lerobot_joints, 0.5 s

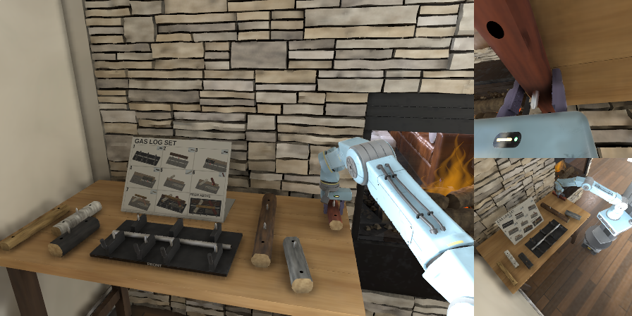R joints 45 65 -15 52 -6 76 -12, 495 -533 35, 0 1 -100, 92 39 0, 43. Torso joints 488. Base. Camera 189 520 615, 52 -78 -33, -84 -55 -2
{"j1.pos": 45.1, "j2.pos": 65.2, "j3.pos": -14.6, "j4.pos": 52.4, "j5.pos": -6.3, "j6.pos": 75.9, "j7.pos": -12.1, "grip.pos": 60, "t1.pos": 488.5, "forward.pos": 0.0, "left.pos": 0.0, "turn_left.pos": 0.0}

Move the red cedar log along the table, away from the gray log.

{"j1.pos": 47.2, "j2.pos": 72.5, "j3.pos": -15.0, "j4.pos": 38.7, "j5.pos": -8.6, "j6.pos": 83.2, "j7.pos": -13.9, "grip.pos": 47, "t1.pos": 488.6, "forward.pos": 0.0, "left.pos": 0.0, "turn_left.pos": 0.0}
